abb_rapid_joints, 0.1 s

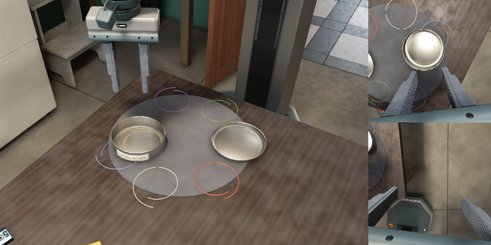R joints 104 28 -90 85 -78 97 -123, 664 -148 285, 0 0 -100, 0 -100 0, 128. L joints 95 18 -102 65 -81 83 -95, 749 128 138, 0 0 -100, 64 -77 0, 50. Torso joints 710. Camera 1151 632 615, -55 -49 -68, -67 75 1
T_ROB_R: MoveAbsJ [104.0,28.0,-90.1,84.7,-78.4,97.4,-122.5], vmax, fine, tool0;
T_ROB_R: g_MoveTo 128.0;
T_ROB_L: MoveAbsJ [95.4,18.5,-101.6,64.8,-81.0,83.1,-94.9], vmax, fine, tool0;
T_ROB_L: g_MoveTo 50.0;
Set_torso [709.7];

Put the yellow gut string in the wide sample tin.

Stop;
